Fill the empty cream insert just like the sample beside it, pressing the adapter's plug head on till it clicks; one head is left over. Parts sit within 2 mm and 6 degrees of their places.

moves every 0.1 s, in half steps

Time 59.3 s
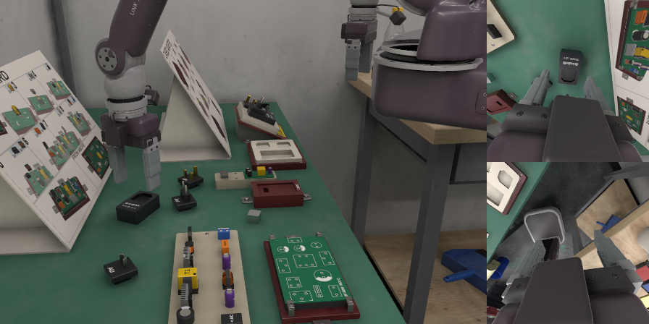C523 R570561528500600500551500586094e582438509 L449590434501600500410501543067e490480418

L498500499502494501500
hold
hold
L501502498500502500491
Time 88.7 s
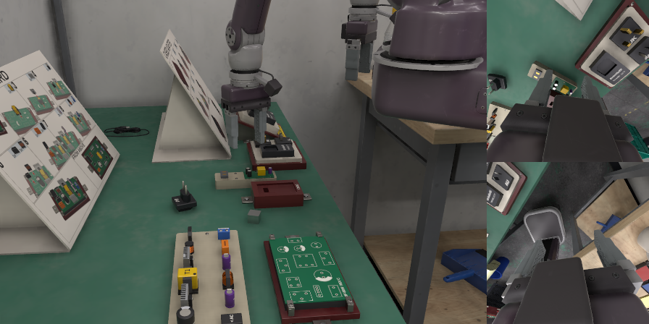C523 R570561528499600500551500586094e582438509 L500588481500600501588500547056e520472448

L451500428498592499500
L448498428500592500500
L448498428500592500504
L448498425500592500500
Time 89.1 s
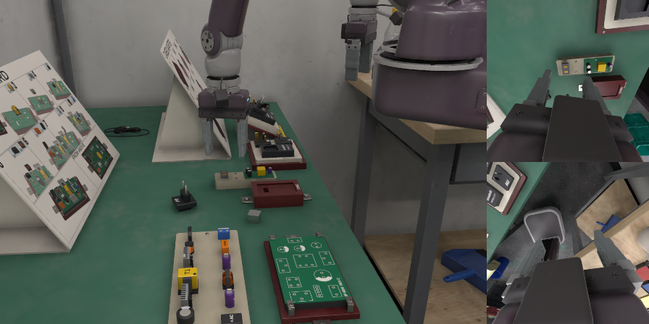C523 R570561528500600500551500586094e582438509 L489588466500600500598500482060e512470440

L443500421500592500500
L440500416500590500500
L438500415500586500500
L446508424499572502500
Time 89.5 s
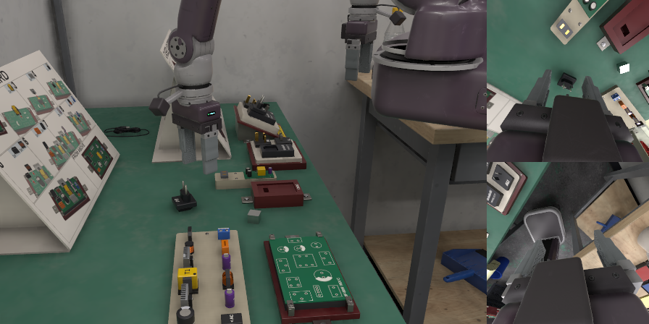C523 R570561528500600500551500586094e582438509 L475588447501600501560500420060e503470429

L459516443499552502500
L479512466499526502500
hold
hold
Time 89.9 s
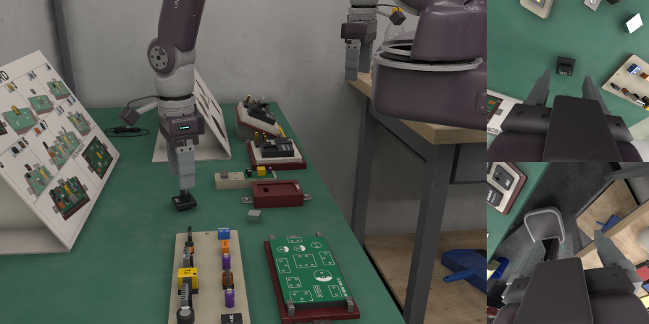C523 R570561528500600500551500586094e582438509 L469590439500600500539500408060e499472424

L503498500500500500500
hold
hold
hold
hold
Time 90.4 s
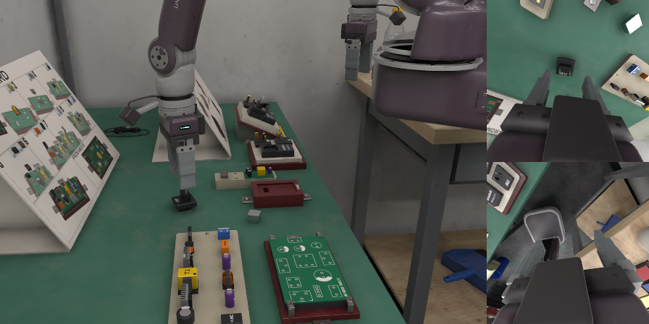C523 R570561528500600500550500586094e582438509 L470590440500600500539500408060e499472424

L500498500
L502498501
hold
hold
hold
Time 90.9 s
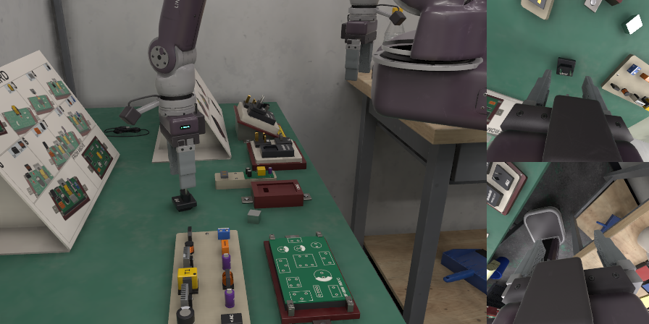C523 R570561528500600500551500586094e582438509 L470590440500600500539500408060e499472424

L500526503500500500491
L501554508
L501562506
L500550503
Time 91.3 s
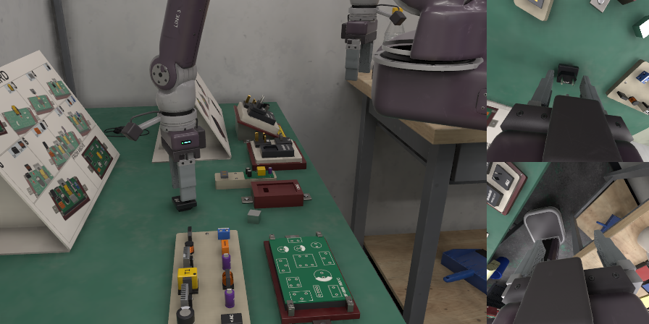C523 R570561528500600500551500586094e582438509 L469599441501600499539499408051e497480426

L501528498
hold
hold
L503498500502500501460
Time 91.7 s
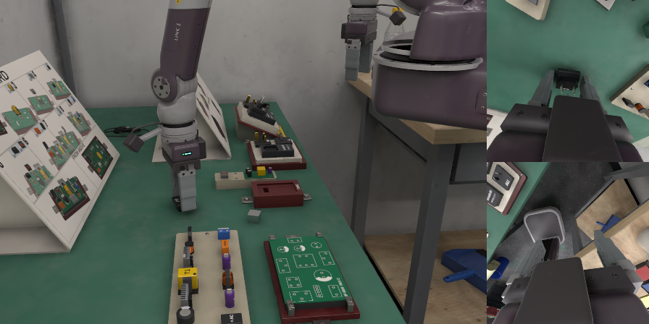C523 R570561528500600500551500586094e582438509 L469603441501600500539500408051e496483426

L500498500502500501460
L500498500500500500460
L501498498500500500490
L501500498500500500490
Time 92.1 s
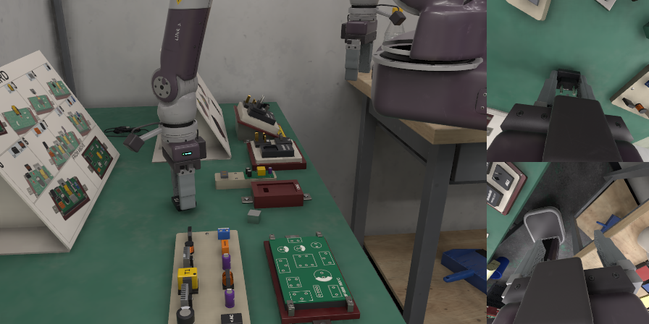C523 R570561528500600500551500586094e582438509 L469603441500600500539500408039e496483427

L501498498500500500490
hold
hold
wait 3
L503468500500494500500
